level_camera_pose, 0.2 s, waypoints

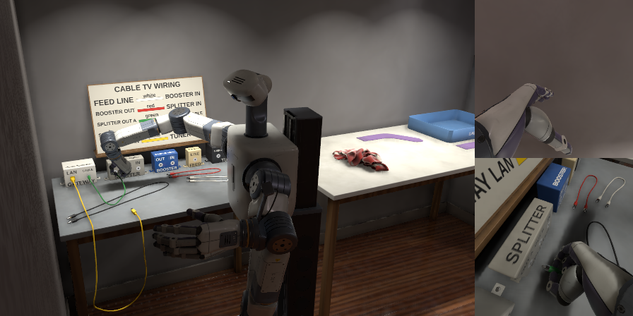R -554 813 1885, -48 85 21, 85 38 36, 0, tips 18 37 105, 20 59 107, 7 45 63, -10 43 56, -22 42 51. L -130 463 834, -88 -1 47, 46 9 88, 96, tips 15 12 123, 21 -106 124, 4 -106 125, -13 -107 122, -28 -104 102. Base. Camera 849, 0 36 93, 100 0 0
R361703721452585521585538536000t500500500i500500500m500500500r500500500l500500500 L467616459412499547546509588096t500500500i500500500m500500500r500500500l500500500 B500500500

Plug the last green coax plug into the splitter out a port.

R360704721445582515580548536000t501507498i500492497m500499501 L467616458
